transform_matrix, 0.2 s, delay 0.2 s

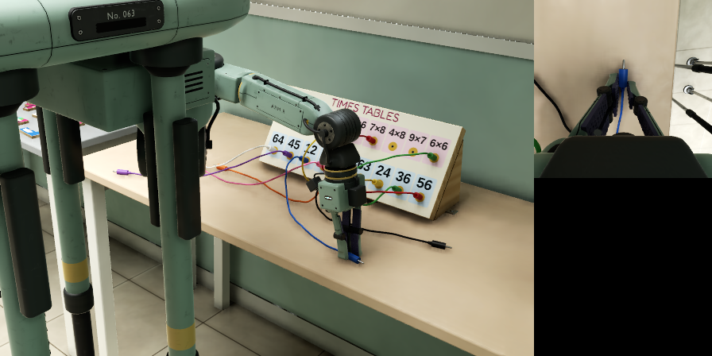R 512 -186 21, -1 -19 -98, -99 10 -1, 13. Base. Camera -420 -721 636, 71 57 -40, 63 -77 3
matrix: -0.104 -0.995 -0.009 0.512 -0.976 0.104 -0.190 -0.186 0.190 -0.011 -0.982 0.021; gripper: 0.013
base: 0.000 0.000 0.000

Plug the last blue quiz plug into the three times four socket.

matrix: -0.085 -0.996 -0.015 0.511 -0.980 0.086 -0.181 -0.184 0.182 -0.001 -0.983 0.034; gripper: 0.000
